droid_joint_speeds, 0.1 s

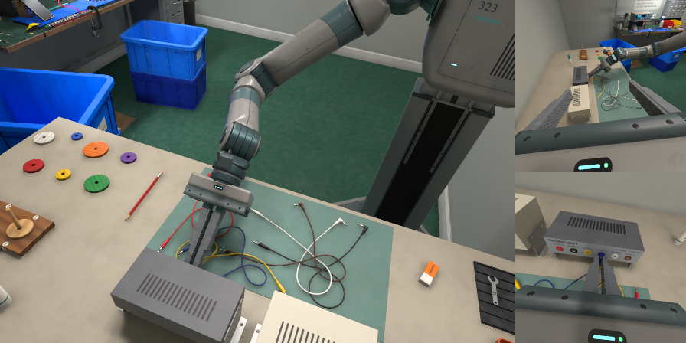R joints 25 46 -27 99 -151 48 26, 756 -394 55, 82 8 -56, 10 -99 0, 6. L joints 57 14 -13 82 -91 99 -37, 690 47 343, -3 -91 -42, -99 -2 11, 128. Torso joints 723. Camera 1031 -165 629, -68 -29 -68, -45 89 8

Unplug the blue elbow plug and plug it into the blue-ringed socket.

[0.00, 0.00, 0.00, 0.00, 0.00, 0.00, 0.00, 1.00, 0.00, 0.00, 0.00, 0.00, 0.00, 0.00, 0.00, 0.00, 0.000]
